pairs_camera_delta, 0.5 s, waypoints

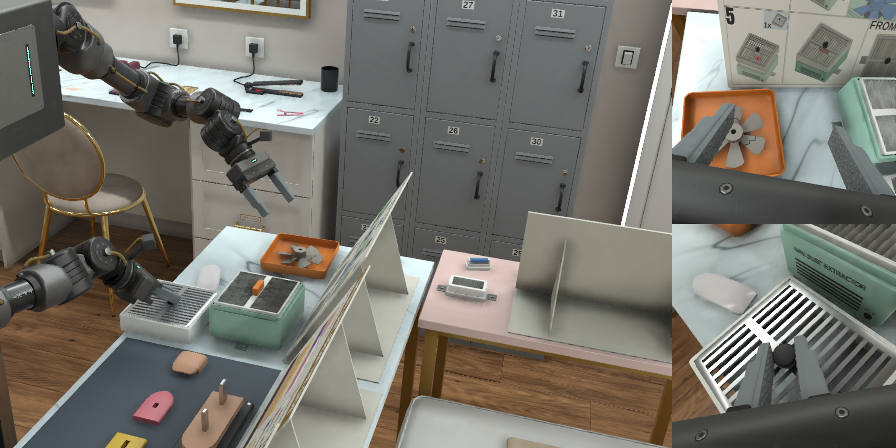R -343 147 1630, 56 39 73, 63 36 -68, 21. L -135 -46 1791, 61 79 -4, -51 35 -78, 90. Camera 917, 5 -90 -44

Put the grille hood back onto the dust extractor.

R: position x=+15 y=-92 z=-46 rotation rx=-0.1 ry=+0.0 rz=+0.1 grip=-21 | L: position x=+0 y=+1 z=+1
